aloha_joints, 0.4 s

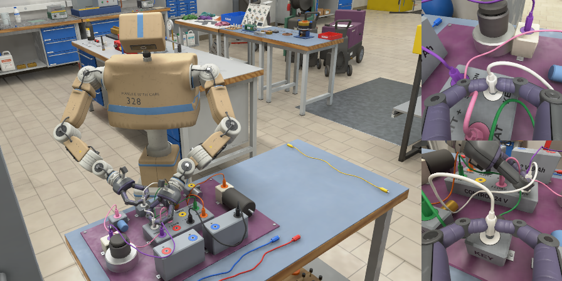R joints 49 17 -78 73 -6 0 140, 513 58 57, 48 82 -31, 87 -50 1, 6, tips 0 -12 130, 0 10 130. L joints 52 22 -62 66 -17 -20 147, 647 123 60, 76 -42 -50, -49 -87 -2, 7, tips 0 12 130, 0 -11 131. Torso joints 495. Base. Camera 1699 462 906, -89 -10 -44, -9 99 -4
[0.912, 0.393, -1.078, 1.159, -0.293, -0.352, 2.570, 0.05, 0.000, 0.012, 0.130, 0.000, -0.011, 0.131, 0.851, 0.296, -1.355, 1.277, -0.107, -0.005, 2.436, 0.05, 0.000, -0.012, 0.130, 0.000, 0.010, 0.130, 0.495, 0.000, 0.000, 0.000]

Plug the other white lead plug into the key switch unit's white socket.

[0.904, 0.380, -1.083, 1.123, -0.278, -0.329, 2.554, 0.00, 0.000, -0.013, 0.110, 0.000, 0.025, 0.097, 0.820, 0.282, -1.356, 1.227, -0.066, 0.053, 2.403, 0.00, 0.000, 0.011, 0.112, 0.000, -0.024, 0.098, 0.495, 0.000, 0.000, 0.000]
